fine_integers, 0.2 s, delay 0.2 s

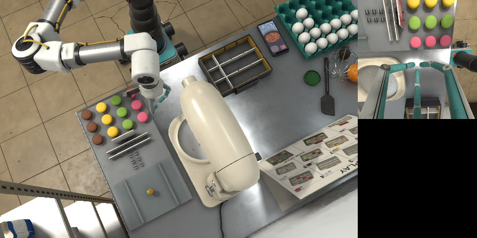R 571 -194 102, -1 0 -100, -82 57 1, 15, tips 0 -14 200, 12 7 199, -13 7 200. Base. Camera 966 -275 1189, -26 11 -96, 48 87 -3
57095,-19397,10215,14589,-27727,-131,1524,0,-1397,19983,1179,681,19902,-1269,696,19961,0,0,0

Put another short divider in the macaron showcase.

61664,-28443,10129,19113,-24859,38,1582,0,-1392,19986,1144,663,19896,-1282,728,19957,7,0,-1
